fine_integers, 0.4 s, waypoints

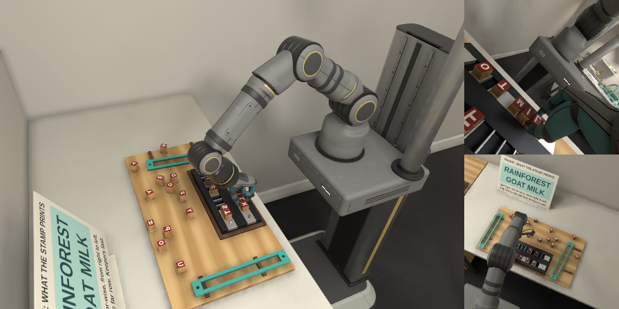R 410 59 51, -2 1 -100, -100 2 2, 8, tips 13 24 105, 13 53 105, 6 38 53. Base. Camera 732 646 754, -34 -70 -63, -92 40 5
40988,5888,5133,21927,-22341,-359,816,1338,2440,10458,1342,5259,10531,570,3774,5308,0,0,0

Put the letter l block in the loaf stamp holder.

41019,5866,5087,21957,-22366,-418,1646,1332,1881,10460,1346,5923,10530,570,3724,5608,3,9,2
